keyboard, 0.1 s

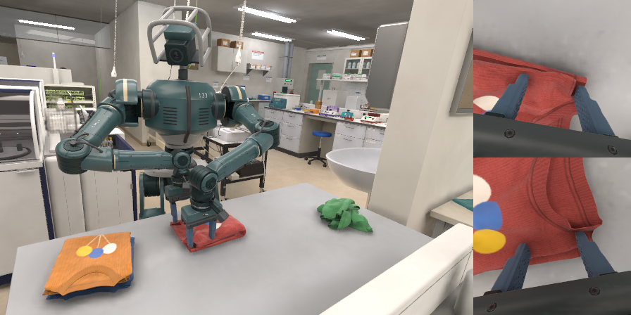R -150 462 823, 11 99 -9, -83 4 -56, 60. L -78 462 701, -2 99 15, -83 7 -55, 60. Base. Camera 1292, 2 27 96, 100 -6 0

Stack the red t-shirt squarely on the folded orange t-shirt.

R> f2 L> f1 w1
